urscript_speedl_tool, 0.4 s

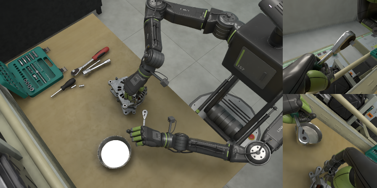R -37 1068 558, -1 100 0, -83 -1 -55, 2, tips 16 39 124, 24 58 125, 6 55 124, -10 40 58, -21 39 53. L -66 1055 373, -94 34 -4, 34 94 -7, 0, tips 26 -67 106, 21 -44 62, 5 -40 64, -10 -36 59, -18 -33 50. Camera 1968, -1 88 47, 100 1 0

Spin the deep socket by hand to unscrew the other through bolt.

speedl(in_tool([-0.002, 0.001, -0.001, 0.02, -0.01, -1.66]), a=5) # right
rq_move(255) # right
set_thumb([0.000, 0.000, 0.000]) # right
set_index([0.000, 0.000, 0.000]) # right
set_middle([0.000, -0.002, 0.000]) # right
set_ring([0.000, 0.002, -0.004]) # right
set_little([-0.001, 0.003, -0.003]) # right
speedl(in_tool([-0.001, 0.000, 0.000, 0.00, 0.00, 0.00]), a=5) # left
rq_move(255) # left
set_thumb([0.000, 0.000, 0.000]) # left
set_index([0.000, 0.000, 0.000]) # left
set_middle([0.000, 0.000, 0.000]) # left
set_ring([0.000, 0.000, 0.000]) # left
set_little([0.000, 0.000, 0.000]) # left
